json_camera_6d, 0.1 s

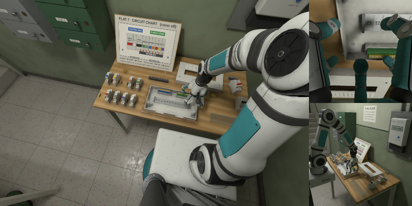R 231 -38 789, -1 44 90, -40 -82 40, 80, tips 0 -65 147, 62 -20 147, 34 47 147, 13 -17 93, -54 -18 146. Base. Camera 760, 0 -44 -90
{"arm": {"position": [0.231, -0.038, 0.789], "rotation": [-0.915, 0.360, -0.184, -0.404, -0.822, 0.402], "gripper": 0.080, "thumb": [0.000, -0.065, 0.147], "index": [0.062, -0.020, 0.147], "middle": [0.034, 0.047, 0.147], "ring": [0.013, -0.017, 0.093], "little": [-0.054, -0.018, 0.146]}, "base": [0.000, 0.000, 0.000]}

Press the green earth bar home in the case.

{"arm": {"position": [0.231, -0.035, 0.795], "rotation": [-0.915, 0.361, -0.182, -0.404, -0.821, 0.403], "gripper": 0.080, "thumb": [0.000, -0.065, 0.147], "index": [0.063, -0.021, 0.147], "middle": [0.034, 0.047, 0.147], "ring": [0.013, -0.017, 0.093], "little": [-0.054, -0.018, 0.147]}, "base": [0.000, 0.000, 0.000]}
